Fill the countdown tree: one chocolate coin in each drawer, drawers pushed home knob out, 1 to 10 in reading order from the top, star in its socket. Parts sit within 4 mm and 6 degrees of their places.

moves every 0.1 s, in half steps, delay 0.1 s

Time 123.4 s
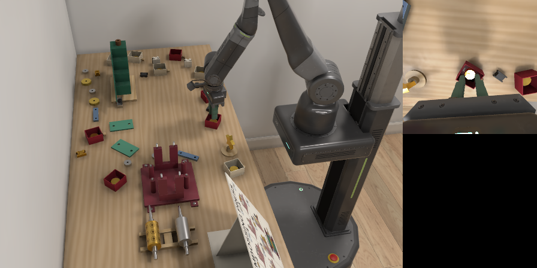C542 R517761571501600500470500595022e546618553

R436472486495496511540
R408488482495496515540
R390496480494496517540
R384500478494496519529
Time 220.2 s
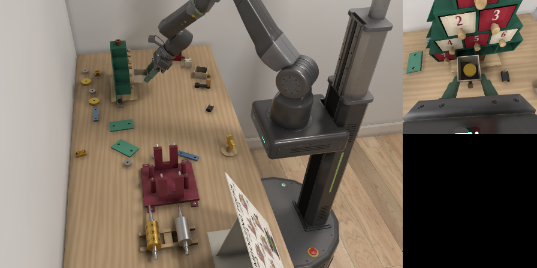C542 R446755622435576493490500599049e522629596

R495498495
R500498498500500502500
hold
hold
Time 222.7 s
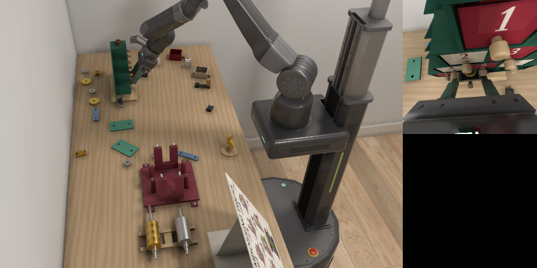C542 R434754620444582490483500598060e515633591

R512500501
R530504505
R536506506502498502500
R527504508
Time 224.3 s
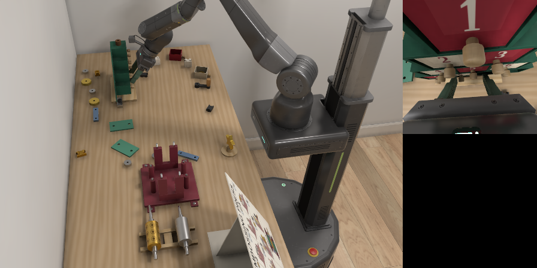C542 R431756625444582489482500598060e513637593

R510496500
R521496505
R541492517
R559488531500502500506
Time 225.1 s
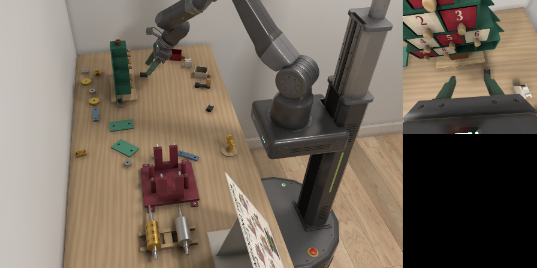C542 R450754640443582493487500599066e522632601

R580490602500512500500
R580488602500512500500
R580492602500512498500
R580498602500512498500
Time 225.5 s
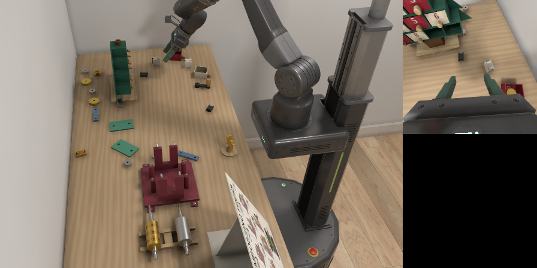C542 R467752662442582498496500600066e532631612

R576512599502512500500
R571526594502512500500
R556536578500510500500
R540540558500506500500
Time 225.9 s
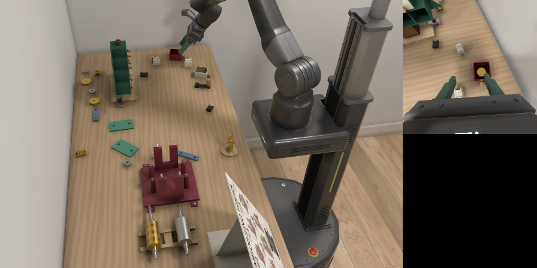C542 R482755684442582503505500600066e540635624

R520532531500504500500
R506520511
hold
hold
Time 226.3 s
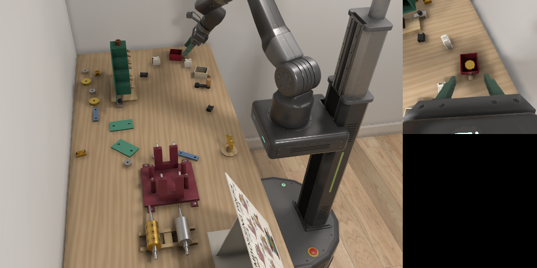C542 R486762690442582504507500600066e542641631

hold
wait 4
R496504499
R492508498
R486518499
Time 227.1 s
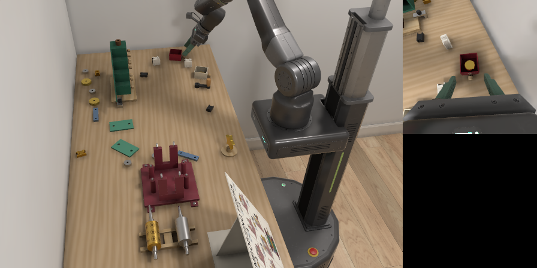C542 R485762690442582504507500600066e541642631

R482524500
R479528502
R482526500
R488518499
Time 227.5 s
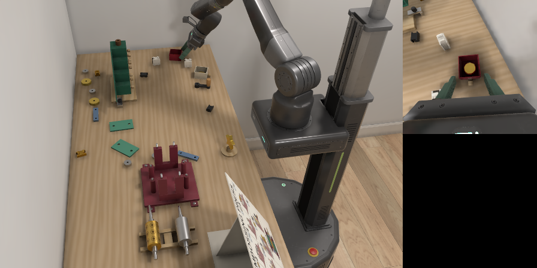C542 R481768690443582504507500600066e538646633

R494508499
R498502500
hold
hold
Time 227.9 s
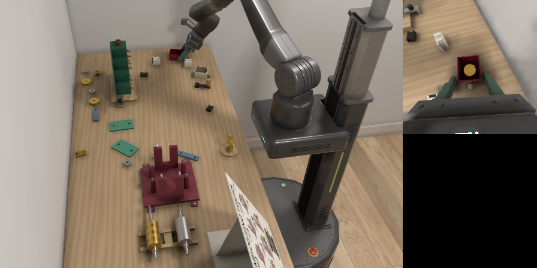C542 R480770691443582504507500600066e537649633

R500498498502500500480
hold
hold
hold
hold
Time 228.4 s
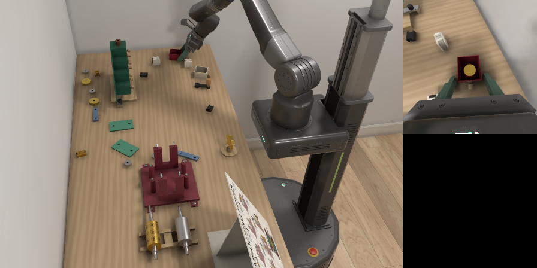C542 R480770690442582505507500600056e537649633

hold
hold
R502498498500500500496
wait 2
R500498498
R500496498
R500490498
R499480496
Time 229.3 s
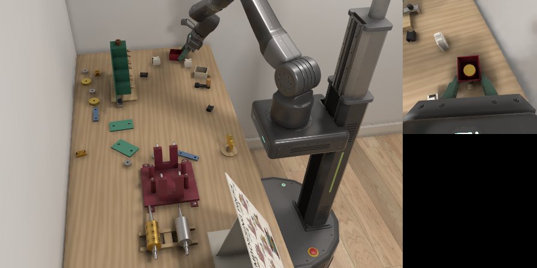C542 R480770690442582505507500600049e537648633

R493464486500498500500
R487452475500496500500
R482446463500496502500
R477446456500494502500
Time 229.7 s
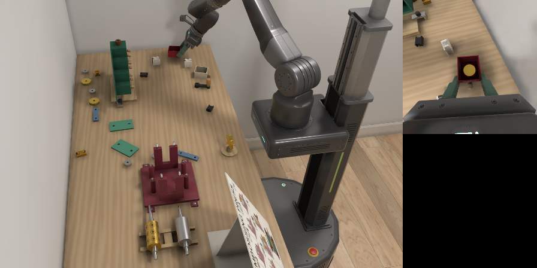C542 R478763688442582504506500600049e537643629

R469450444500492502500
R460458432502492502500
R453474418502490502500
R445490406500488502500
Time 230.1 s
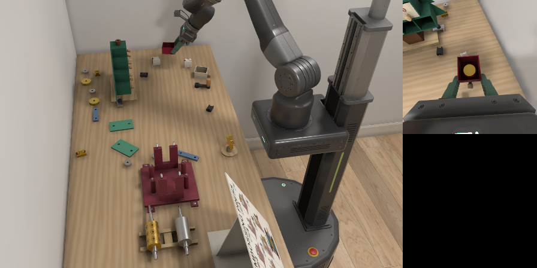C542 R471753676441581501501499600049e536635620

R439502396499488504500
R434506391499488504500
R434508391499490504500
R435510396499492504500
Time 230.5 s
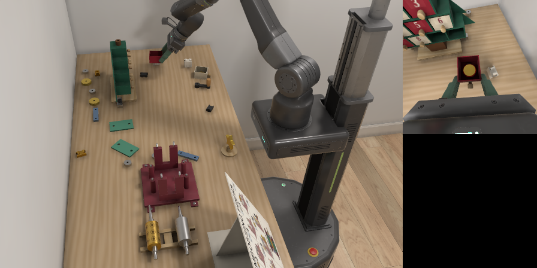C542 R458753654440580496492499600049e529632610

R442508418500496508500
R449506444500500510500
R466502470498502508500
R480500487499502506500
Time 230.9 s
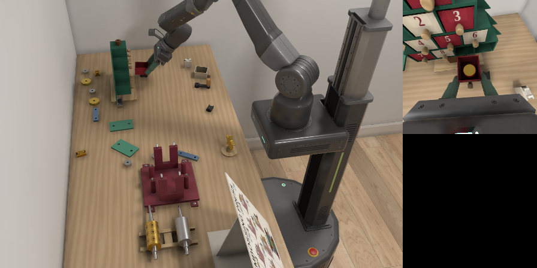C542 R445755637436577494489499599049e522633602

hold
R500498500
hold
R502498498
